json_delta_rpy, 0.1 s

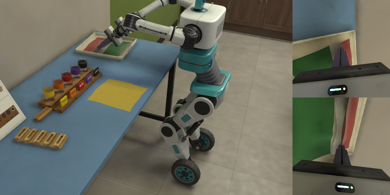R 716 -78 39, 73 11 -67, 66 9 74, 2. L 688 109 40, 73 11 -67, 67 10 74, 2. Base. Camera -395 1803 961, 33 -77 -55, -91 -42 4

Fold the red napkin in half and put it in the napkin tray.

{"right": {"position": {"x": -2.5, "y": 0.2, "z": -1.7}, "grip": 0.00}, "left": {"position": {"x": -2.3, "y": -0.6, "z": -1.7}, "rotation": {"roll": 0.0, "pitch": 0.4, "yaw": 0.0}, "grip": 0.04}}
